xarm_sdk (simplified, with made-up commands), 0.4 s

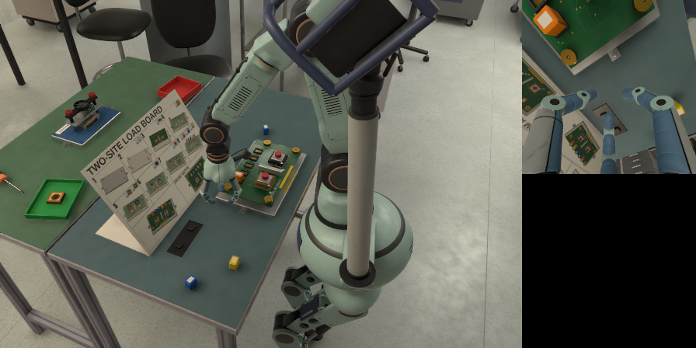R 302 35 99, 0 -1 -100, -29 96 -1, 42, tips 0 -29 147, 25 15 146, -25 14 147. Base. Camera 11 847 987, 15 -71 -68, -98 -22 1
arm.set_servo_cartesian([301.8, 34.9, 99.0, -179.5, -0.2, -163.1])
arm.set_gripper_position(250)
arm.move_thumb(0.0, -28.9, 146.7)
arm.move_index(25.1, 14.6, 146.5)
arm.move_middle(-24.9, 14.3, 146.5)
base.move(0.0, 0.0, 0.0)

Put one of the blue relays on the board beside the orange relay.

arm.set_servo_cartesian([312.9, 142.3, 98.4, -179.9, -0.2, -141.9])
arm.move_thumb(0.0, -29.3, 146.5)
arm.move_index(24.4, 14.1, 146.5)
arm.move_middle(-25.2, 14.6, 146.5)
base.move(0.0, 0.1, 0.0)
